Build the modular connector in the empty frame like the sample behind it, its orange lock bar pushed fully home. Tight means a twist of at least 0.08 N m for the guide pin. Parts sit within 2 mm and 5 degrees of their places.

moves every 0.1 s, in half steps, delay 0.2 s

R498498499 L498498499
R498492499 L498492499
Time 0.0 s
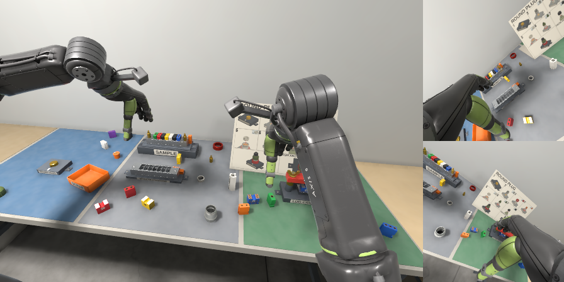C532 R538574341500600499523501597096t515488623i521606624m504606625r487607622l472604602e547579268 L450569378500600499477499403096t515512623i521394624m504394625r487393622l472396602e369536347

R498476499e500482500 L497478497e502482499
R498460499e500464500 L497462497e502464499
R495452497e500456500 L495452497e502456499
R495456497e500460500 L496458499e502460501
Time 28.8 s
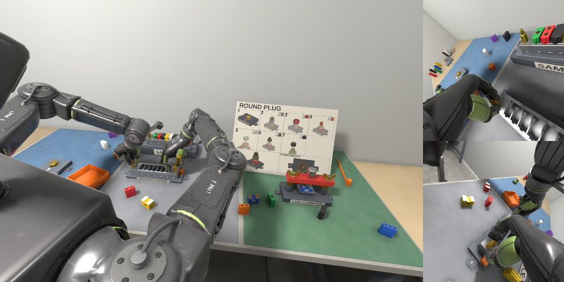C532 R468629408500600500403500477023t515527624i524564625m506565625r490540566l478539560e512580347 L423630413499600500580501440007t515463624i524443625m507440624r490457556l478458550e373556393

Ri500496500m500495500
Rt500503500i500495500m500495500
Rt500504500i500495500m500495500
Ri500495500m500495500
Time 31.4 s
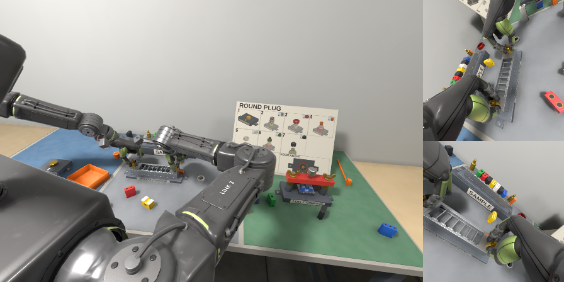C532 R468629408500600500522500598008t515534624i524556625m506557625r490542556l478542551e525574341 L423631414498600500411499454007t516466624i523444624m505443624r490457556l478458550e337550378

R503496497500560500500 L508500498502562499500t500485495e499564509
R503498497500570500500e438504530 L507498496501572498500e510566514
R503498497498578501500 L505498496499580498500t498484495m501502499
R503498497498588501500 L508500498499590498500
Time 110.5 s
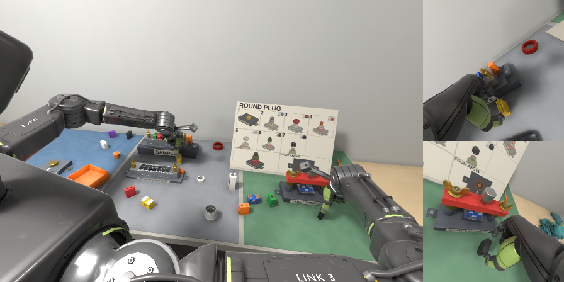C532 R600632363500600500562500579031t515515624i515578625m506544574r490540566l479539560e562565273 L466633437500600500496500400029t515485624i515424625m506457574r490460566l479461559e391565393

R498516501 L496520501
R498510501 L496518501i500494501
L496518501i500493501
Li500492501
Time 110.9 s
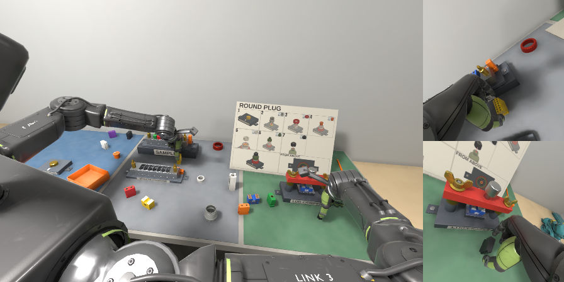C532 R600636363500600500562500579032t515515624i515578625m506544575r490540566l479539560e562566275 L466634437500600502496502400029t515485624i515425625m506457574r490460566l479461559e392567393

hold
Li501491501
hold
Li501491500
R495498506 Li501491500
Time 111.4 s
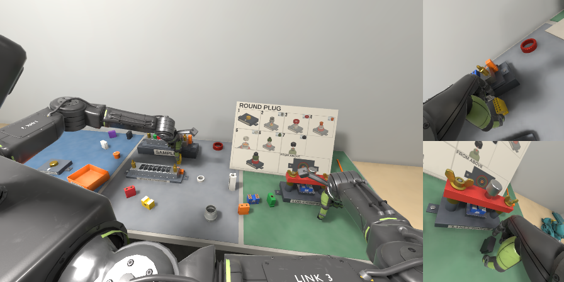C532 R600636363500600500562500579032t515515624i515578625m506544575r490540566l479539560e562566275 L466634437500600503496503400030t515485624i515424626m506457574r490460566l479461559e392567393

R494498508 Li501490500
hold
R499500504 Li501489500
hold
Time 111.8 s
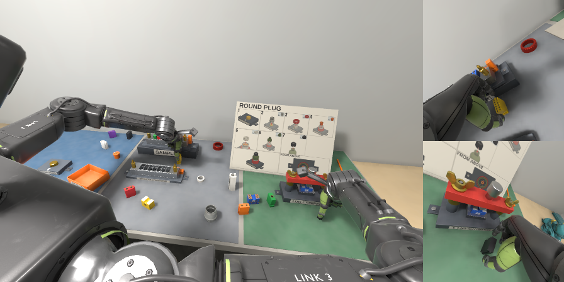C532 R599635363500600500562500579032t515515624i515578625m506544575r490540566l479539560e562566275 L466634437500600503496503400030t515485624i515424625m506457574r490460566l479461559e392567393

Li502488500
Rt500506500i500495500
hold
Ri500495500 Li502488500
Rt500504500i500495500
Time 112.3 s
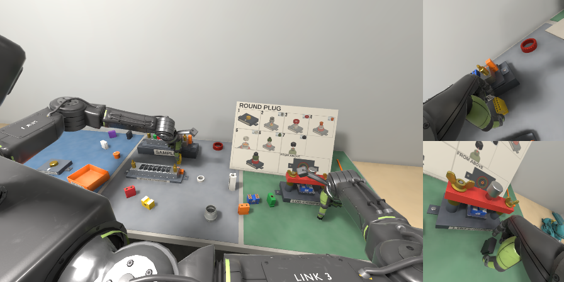C532 R600635363500600500562500579025t515519624i515575626m506544574r490540566l479539560e562566275 L466635437500600503496503400030t515485624i515423625m506457574r490460566l479461559e392567393

Rt500504500i500495500 Li502487500
Ri500495500 Li501487500
Rt500499500i500499500
Rt500504499i500495499m500500499r500500499l500500499
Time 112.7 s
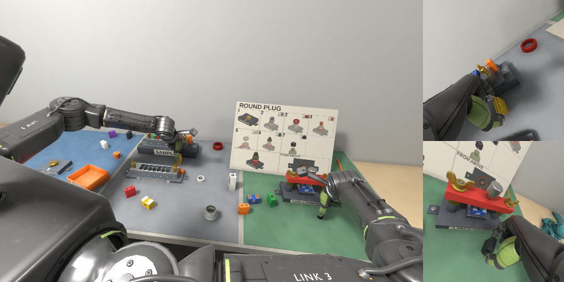C532 R600635363500600500562500579021t515521625i515571626m506544574r490540566l479539560e562566275 L466635436500600503496503400030t515485624i515423626m506457574r490460566l479461559e392567393

Rt500509498i501491498m500500497r500500497l500500498 Li501486500
Rt500512497i501488497l501500497
R499498502t501511498m500500497r500500497 L496520507
R499496502t501511498i501488497m500500497r500500497l501501497 L498524507
R499484504m500500497r500500497 L498526507
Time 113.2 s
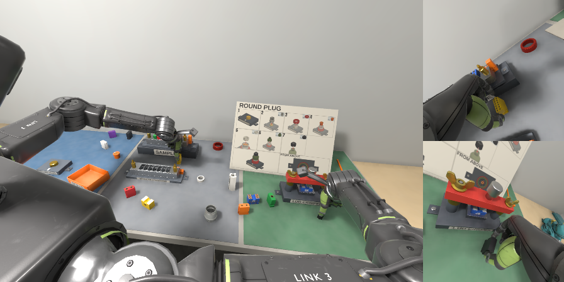C532 R599635363500600500562500579019t515523624i515569625m506544571r490540563l479539557e562566275 L466635437501600503496503400030t515485624i515423626m506457574r490460566l479461559e392567393

R499464504m500500497r500500497l500500498 L498528507i502485499
R495438506i502489498m500500497r500500497l500500498 L496530507
R487412506
R463410507498496501500m500500497r500501498l500501498 Li502484500
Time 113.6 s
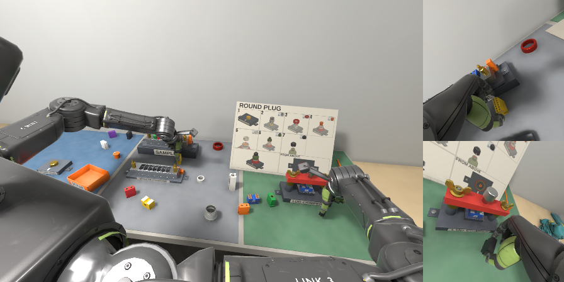C532 R599625363500600501562500579019t515523624i515569625m506544567r491540559l479540554e562564273 L466635436501600504496504400031t515485624i515422625m506457574r490460566l479461559e392567393

R422430511498492501500 L496528507
R393454514498490501500m500500497r499501498l500501498e498486480
R382470518500488500500e498486494
R379484521500488500500e499488502 Li503485500
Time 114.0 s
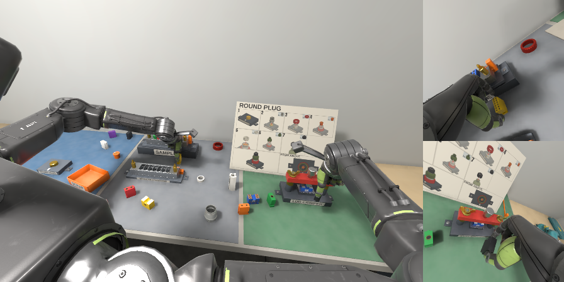C532 R580610364500600501557499582019t515523624i515569625m506544564r490541557l479541552e562561269 L466635436501600504496504400031t515485624i515422625m506457574r490460566l479461559e392567393

R379496523498488501500m500501499r500502499l500501499
R392506529498490501500 Li503484500
R414520533498490501500
R438530530499492502500
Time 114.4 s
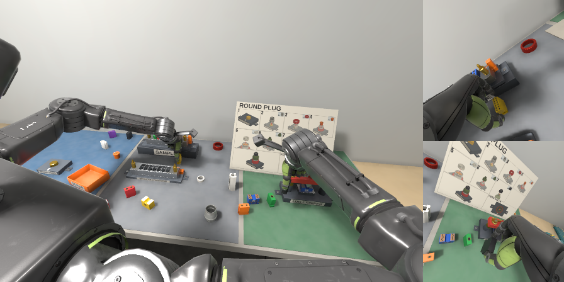C532 R558609368500600500551499586019t515523624i515569625m506545563r490542556l478542551e562559273 L466635436501600504496504400031t515485624i515422625m506457574r490460566l479461559e392567393

R463534522499496502500
R479530515
R492516509500498500500
R498504507
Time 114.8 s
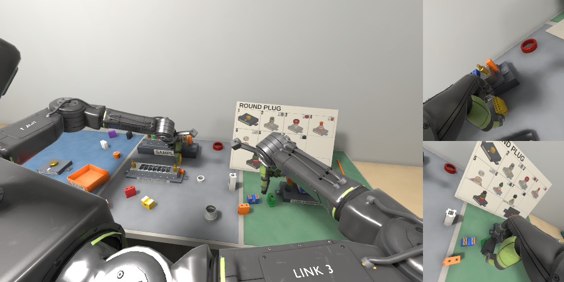C532 R548616371500600500547500588019t515523624i515569625m506545563r490543556l478542551e562559279 L466635436501600504496504400031t515485624i515422625m506457574r490460566l479461559e392567393

Li503483500
hold
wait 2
R503504510
hold
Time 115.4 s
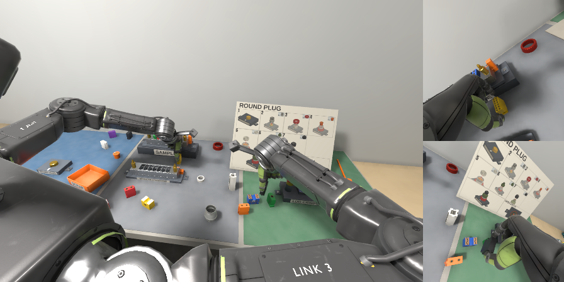C532 R548616371500600500547500588019t515523624i515569625m506545563r490543556l478542551e562559279 L466635436501600504496504400031t515485624i515422625m506457574r490460566l479461559e392567393

R501504510 Li503482500
hold
hold
Rt502511498
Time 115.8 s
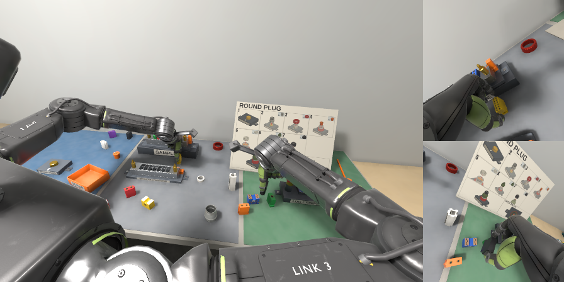C532 R548616372500600500547500588019t515523624i515569625m506545563r490543556l478542551e562559280 L466636436501600504496504400031t515485624i516421626m506457574r490460566l479461559e392568393

L496510514i501482498
L496514514i500481498
L496518514i500480497
L496520514i500479498
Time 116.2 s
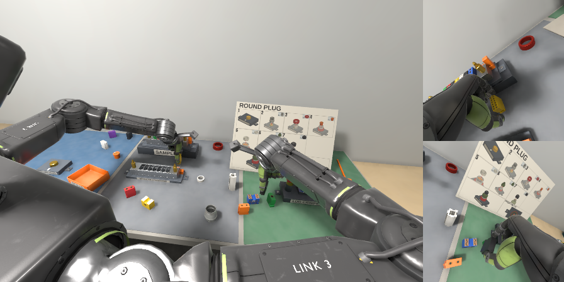C532 R548617372500600500547500588019t516523624i515569625m506545563r490543556l478542551e562559280 L466637436500600502496502400030t515485624i516424626m506457574r490460566l479461559e392568393

L495520516i500479498
R500502506 Li500478498
hold
hold
Lt500495500i500498500
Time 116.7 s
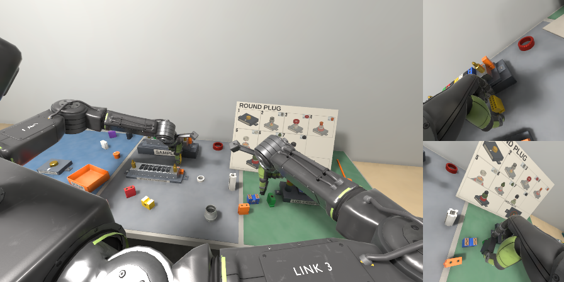C532 R548616372500600500547500588019t516523624i515569625m506545563r490543556l478542551e562559280 L467638436501600503495503400030t515485624i515424625m506457574r490460566l479461559e393569393

Li500503500
Lt500495500i500504500
Lt500496500i500503500
Lt500498500i500497501
Lt500493499i500498500m500500499r500500499l500500499
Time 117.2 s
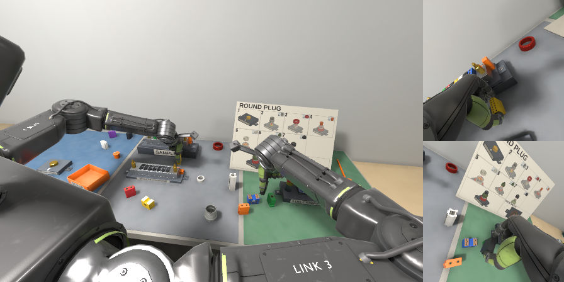C532 R549617373500600500547500588019t516523624i515569625m506545563r490543556l478542551e562559280 L466639437500600502495502400020t515482624i516436624m506457574r490460566l479461559e393569393

Lt500487498i500501499m500500497r500500497l501500497
Lt500486498i500503499
Lt501485498i501505499m500500497r500500497
L493504504m500500497r500500497l501500497
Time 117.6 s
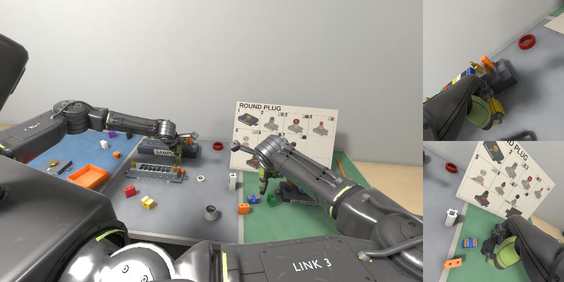C532 R549617373500600500547500588019t516523624i515569625m506545563r490543556l478542551e562559280 L466639437500600502495502400019t515481624i516437624m506457572r490460564l479461558e393569393

L493496504498504501500t501487498m500500497
Re500500500 L492482502498514501500m500500497r500500497e484482503
L491464499498530499500m500500497r500500497l500500498e468474504
Re500494500 L490452495498550499500e448472501
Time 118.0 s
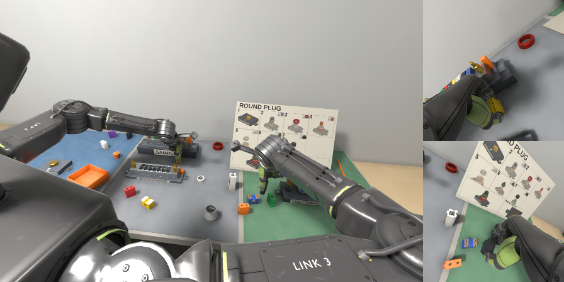C532 R549617373500600500547500588019t516523624i515569625m506545563r490543556l478542551e562559279 L466638437500600501491501400019t515480624i516436625m506457568r490460560l480461554e391568393

L486454488498564499500i500509498m500500497r500499497l500499498e438482502
L485454486499572498500e435486499
L485464484499574498500e443492497
L485466484499574498500t501490498m500499498r499499499l500499499e453496496
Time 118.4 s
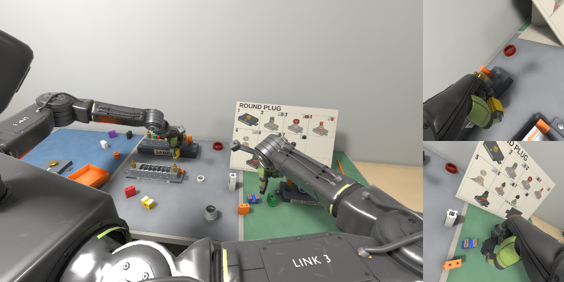C532 R548617373500600500547500588019t516523624i515569625m506545563r490543556l478542551e562558279 L464629436500600499448499414018t515478624i515434625m506456565r491459557l479460552e378563394

L485470484499572498500
L483474484499574498500
L480476483499574498500m500499500r500498499l500499500
L480480481499576498500
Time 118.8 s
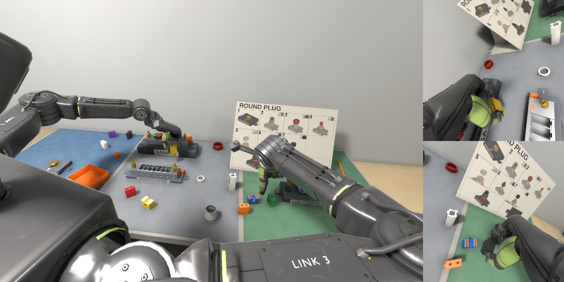C532 R549617373500600500547500588019t516523624i515569625m506545563r490543556l478542551e562559279 L460622432501600498408500461018t515478624i515434625m506455563r490458556l479459551e369564393

L480482481500576500500
L481484479502578499500
L480486477501578498500e537514505
L478490477500576500500e545506503
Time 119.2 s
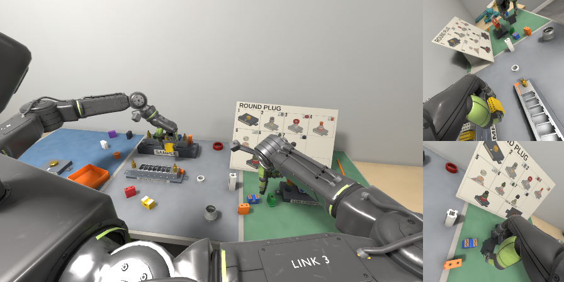C532 R549617373500600500547500588019t516523624i515569625m506545563r490543556l478542551e562559279 L457619428501600497401501510019t515478624i515434625m506455563r490457556l478458551e371570393

L478490477500576500500e556502504
L478494475500578500500e559502501
L476496476502576499500e559494503
L476498476502576499500
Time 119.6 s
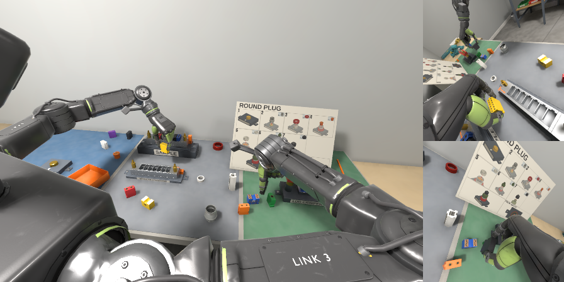C532 R549617373500600500547500588019t516523624i515569625m506545563r490543556l478542551e562558279 L452617423500600497427503569019t515478624i515434625m506455563r490457556l478458551e381571394

L473500475502576499500
L473504473500574500500
L473510475500568500500
L478514477500560500500
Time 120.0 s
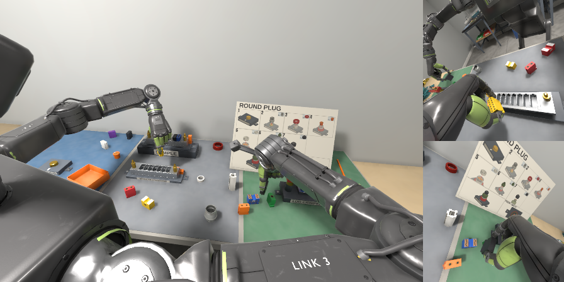C532 R549617373500600500547500588019t516523624i515569625m506545563r490543556l478542551e562559279 L447617417500600497475503597019t515478624i515434625m506455563r490457556l478458551e390571393

L481516481502550499500e518496499
L485516486502536501500e512490498
Rt500511498 L488512489500524500500e510492499
L494506494500512500500e508494500
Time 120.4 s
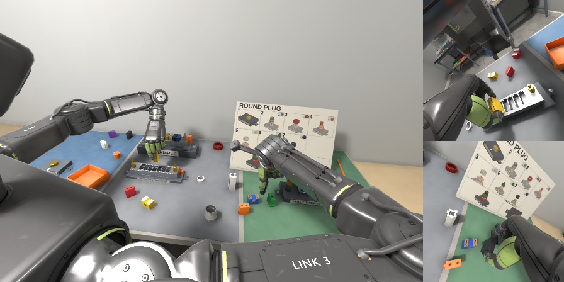C532 R549617373500600500547500588019t516523624i515569625m506545563r490543556l478542551e562559279 L444621414500600498507502600019t515478624i515434625m506455563r490457556l478458551e393570393

hold
hold
hold
hold
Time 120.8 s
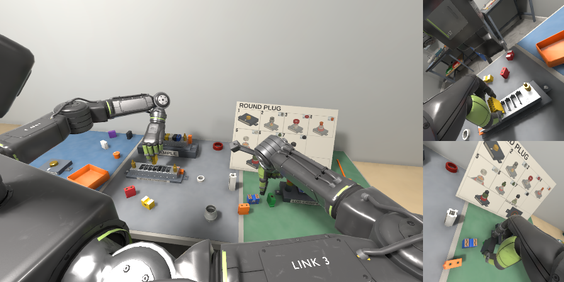C532 R549617373500600500547500588019t515523624i515569625m506545563r490543556l478542551e562559279 L444622414500600498512502599019t515478624i515434625m506455563r490457556l478458551e394569393

L495500497496506501500
L493500498494512502500
L495500497494512502500e526490496
L495500497496508501500
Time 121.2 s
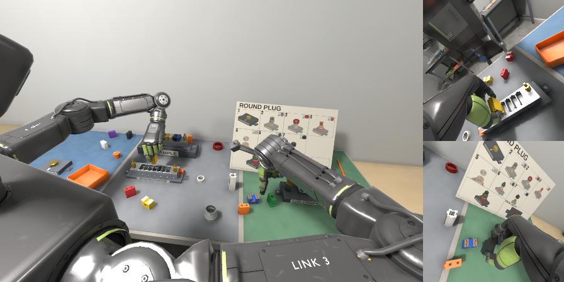C532 R549617373500600500547500588019t515523624i515569625m506545563r490543556l478542551e562559279 L443622413498600495517506598019t515478624i515434625m506455563r490457556l478458551e396570393

L498510499498504501500e516494497
L496526499
L496526499
L497524497
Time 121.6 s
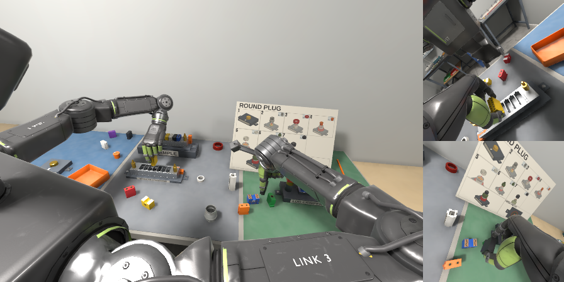C532 R549617373500600500547500588019t515523624i515569625m506545563r490543556l478542551e562558279 L443625413498600493520507598019t515478624i515434625m506455563r490457556l478458551e399568392

L497518497t500490498i502510497
L498514499
L498512499
L498516499
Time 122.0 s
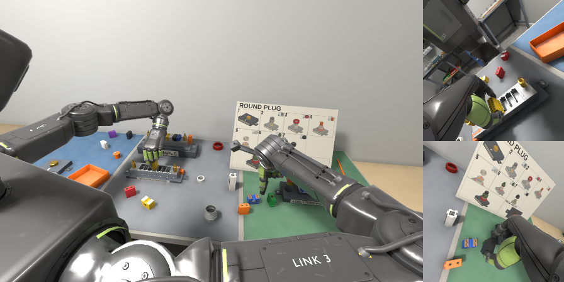C532 R549617373500600500547500588019t515523624i515569625m506545563r490543556l478542551e562558279 L443629413498600493520507598018t515477624i515433625m506455563r490457556l478458551e399571392

L498522499
L498524499
hold
L497508497t500496500i501508498
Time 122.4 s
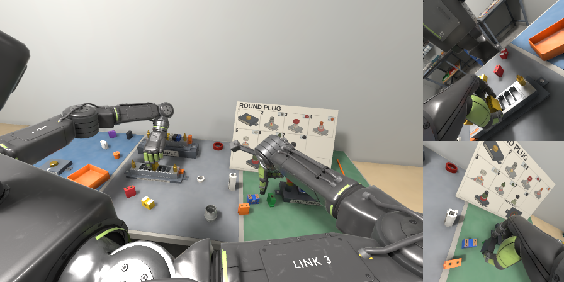C532 R549617373500600500547500588019t515523624i515569625m506545563r490543556l478542551e562558279 L443632413498600494520507598015t515475623i516434625m506455563r490457556l478458551e400573392

hold
hold
hold
L496506499t501494499m500500501r500500501
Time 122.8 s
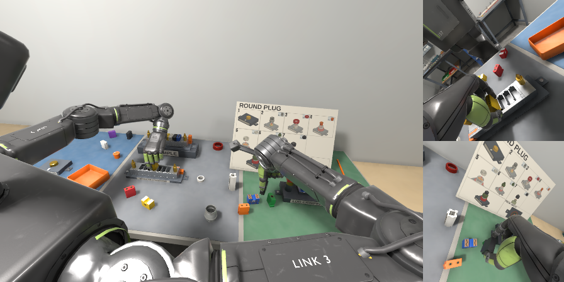C532 R549617373500600500547500588019t515523624i515569625m506545563r490543556l478542551e562558279 L443632413498600494520506598017t515476624i516434625m506455563r490457556l478458551e400573392

L496502501t501493499i501510498
L497498503
L499496502
L498492501498498501500
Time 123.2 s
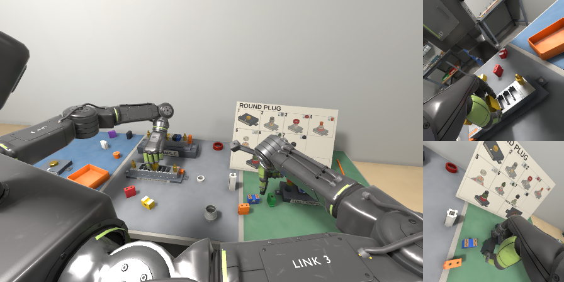C532 R549617373500600500547500588019t515523624i515569625m506545563r490543556l478542551e562558279 L443632414498600493520507598017t514476624i516433625m506455564r490457557l478458551e400573392

L496490501i501511497m500500499r500500499
Lt501494499i500508498
Lt500496499i500503499
Lt500498500i500501500
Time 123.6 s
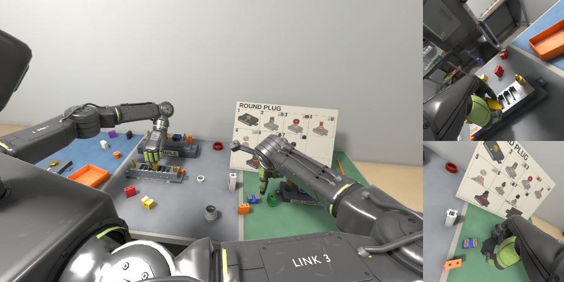C532 R549617373500600500547500588019t515523624i515569625m506545563r490543556l478542551e562558279 L443631414497600492520508598014t515475624i516437624m506455563r490457556l478458551e400572391

Lm500500501r500500501
L498498499t499495499i500505499l500500501
Lt500497500i500503500m500501502r500501501
Lt500496499i500504499
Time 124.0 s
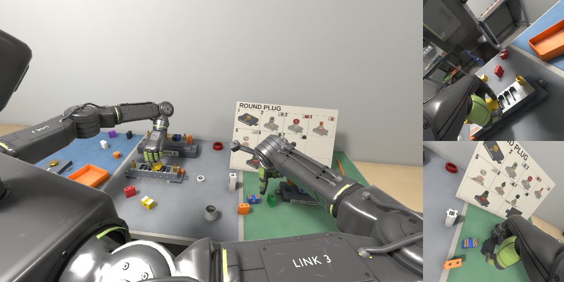C532 R549617373500600500547500588019t515523624i515569625m506545563r490543556l478542551e562558279 L443631414497600493519508598010t515472623i516439624m506455564r490457557l478458552e400572391

L497498497498502499500t500499500i500501500m500501502r500501501l501501501e512496498
L497500497494502500500t500497500i500502500e524498495
L498502494490502501500m500500502r500500501l501501501e534498489
L498504492485500500500t500496500i500502500l500500501e547488483
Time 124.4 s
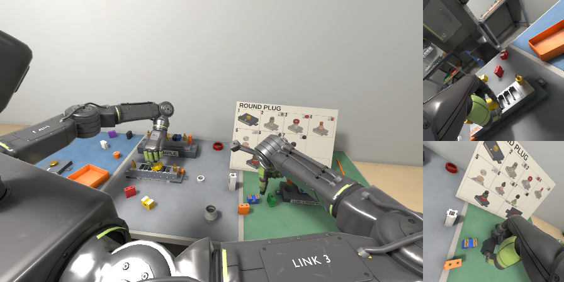C532 R549617373500600500547500588019t515523624i515569625m506545563r490543556l478542551e562559279 L443631414497599489520511597008t515472624i516441624m506456565r490458558l479459553e402572391

L496502495489500499500t500494499i500502499m500499500e548484485
L497500497493500498500t500492498i500503499l500499500e539490484
Lt501491498i501506499m500499498r499500499l500499499e532492488
L495504497t501494499i501506499r499499498l500499498
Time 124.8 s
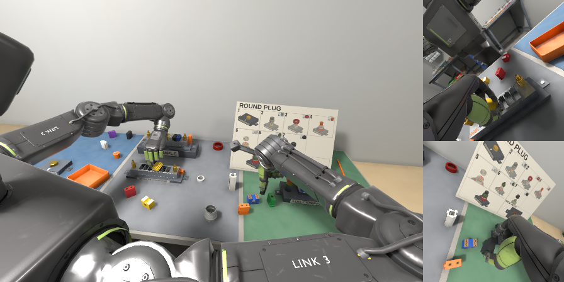C532 R549617373500600500547500588019t515523624i515569625m506545563r490543556l478542551e562558279 L443631414498599483521517596004t515468623i516443624m506456566r490458559l478459553e411568388

L496508499499500498500t500496499m500500498
L496512499t499500500i500501500
L499512496t499500500i500501500
Lt499499500i500501500
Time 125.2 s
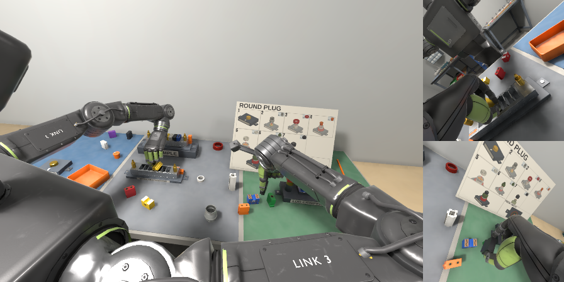C532 R548617373500600500547500588019t515523624i515569625m506545563r490543556l478542551e562558279 L443632414499598482521518596000t516463622i517448623m506455564r490457557l478458552e413569387

Lt499497500i500502500
Lt499500500i499500500m500500501
Lm500500502r500501501l501501501
L501504496i500499500
L497498497504500499500t499506501i499492501m500501503r500502503l501502502
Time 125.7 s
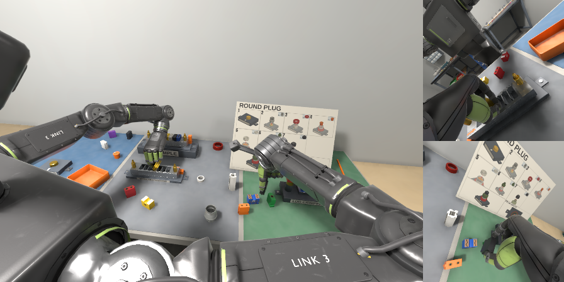C532 R548617373500600500547500588019t515523624i515569625m506545563r490543556l478542551e562558279 L442633414498598483521517596000t517463622i517448623m506455565r490458557l478459552e413570387

L493492498510500499500t498516502i498481502m500502504r500501504l501502503
L491480497514498498500t498521502i498475502m500501508r501503505l500501505
L490470495516498497500t499521502i499480501l500501505
L492458494510496497500t500511500r500501503e464458507
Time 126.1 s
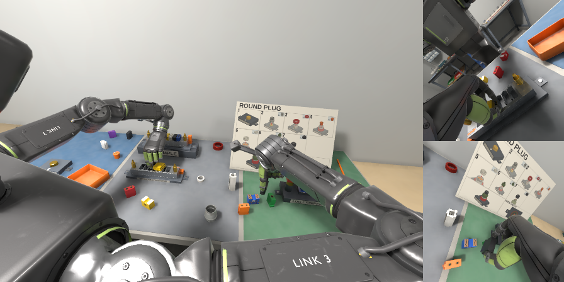C532 R549617373500600500547500588019t515523624i515569625m506545563r490543556l478542551e562558279 L442631414499599489521511597015t515475624i515431625m507457569r490460561l479461555e408561389

L494454495506488498500t500504500m500499502e463476507
L497466497506466500500l500500501e447486510
L501476496511444501500r500499501e424488513
L500482494511430501500r500499501e410496513
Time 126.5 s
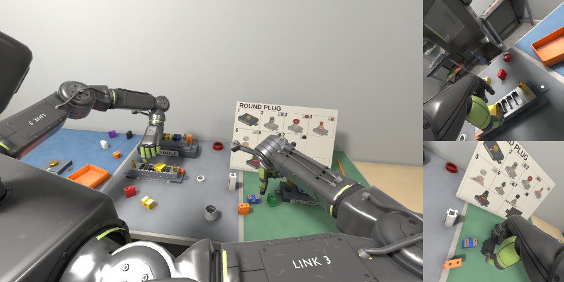C532 R549617373500600500547500588019t515523624i515569625m506545563r490543556l478542551e562559279 L442623414501600496508504600032t515486624i515421625m506456574r490461564l478461559e398553391

L500482494509426501500r500499501e404510509
L502482493504424501500r500500501e407520504
L502484493501422498500r500500501e412522500
L502488493499422498500
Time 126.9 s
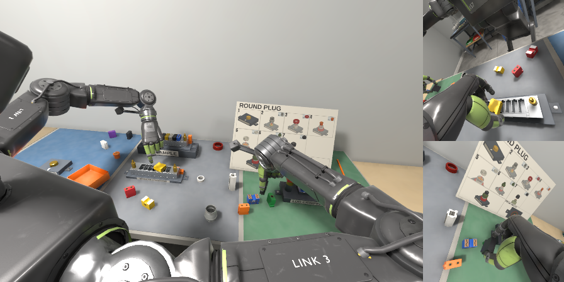C532 R548617373500600500547500588019t515523624i515569625m506545563r490543556l478542551e562559279 L443619413500600502448498585032t515486624i515421625m506456574r490460565l478461559e377554393

L502488493499422498500
L504488493499422498500
L506490492499424496500e452470481
L506492494499424496500e464456478
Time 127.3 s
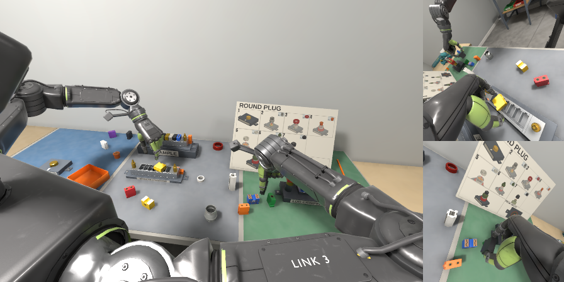C532 R549617373500600500547500588019t515523624i515569625m506545563r490543556l478542551e562559279 L444617412499600502409498542032t515486624i515421625m506456574r490460566l478461559e361553390

L505494494499426498500e473458479
L505496494499432498500
L506496494499436498500
L506496492502444499500
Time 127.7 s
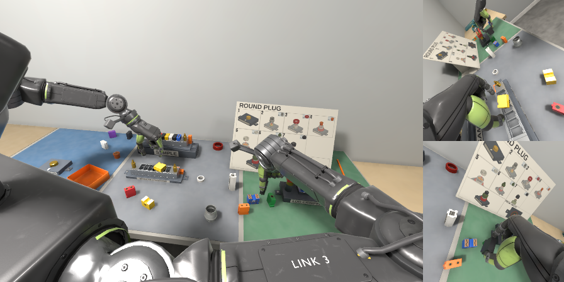C532 R548617373500600500547500588019t515523624i515569625m506545563r490543556l478542551e562558279 L445616412500600502401500489032t515486624i515421625m506456574r490460566l478461559e355543385

L504496493504458499500
Rt502511498 L503498495503468497500e543438476
L501500496503472497500e527468487
L499500496506472498500e510490497
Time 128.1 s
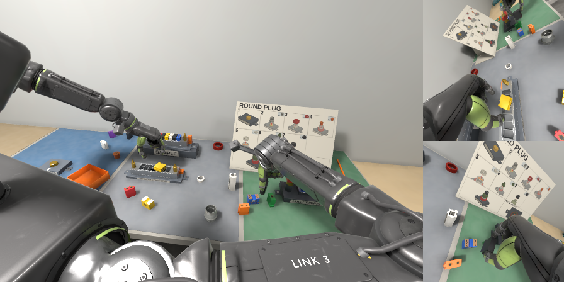C532 R549617373500600500547500588019t515523624i515569625m506545563r490543556l478542551e562559279 L446616411500600504407502463032t515486624i515421625m506456574r490460566l478461559e363526379

L501498496508470498500e492516509
L503500495514462498500
L503500495522456497500
L506498494529454497500
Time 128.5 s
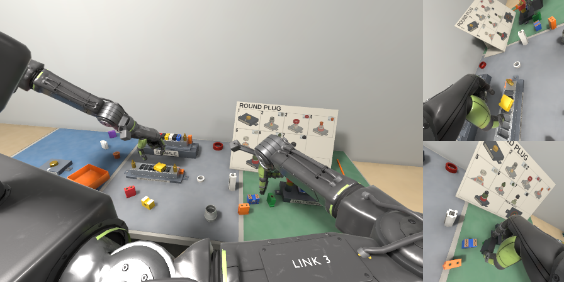C532 R549617373500600500547500588019t516523624i515569625m506545563r490543556l478542551e562559279 L447617410499599510419505442032t515486624i515421625m506456574r490460566l478461559e363528381

L510502493534446500500
L510504493535442504500e599530528
L508506493527446506500e603530521
L505508494519452507500e599522509
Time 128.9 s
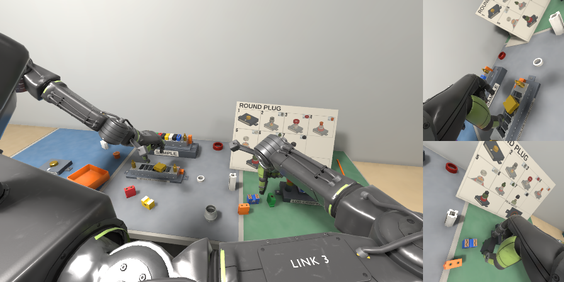C532 R549617373500600500547500588019t516523624i515569625m506545563r490543556l478542551e562559279 L448617409490594531446522419032t515486624i515421625m506456574r490460566l478461559e376534386

L503506497512462505500
L499504498505474503500
L495504497501486502500
hold
